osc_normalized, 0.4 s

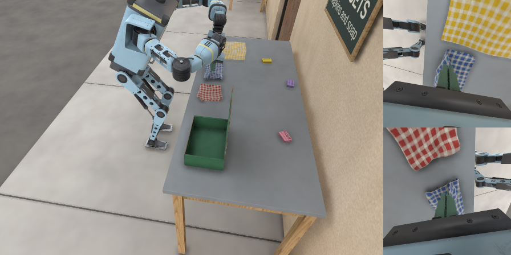R 468 -164 92, -13 15 -98, -99 0 13, 2. L 454 81 92, -13 -7 -99, 99 -2 -13, 2. Base. Camera 554 -1558 973, -11 69 -71, 99 15 0

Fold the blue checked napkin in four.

[0.186, 0.019, -0.106, 0.008, 0.133, 0.016, 1.00, 0.165, 0.017, -0.111, 0.005, 0.135, 0.001, 0.90, 0.000, 0.000, 0.000]
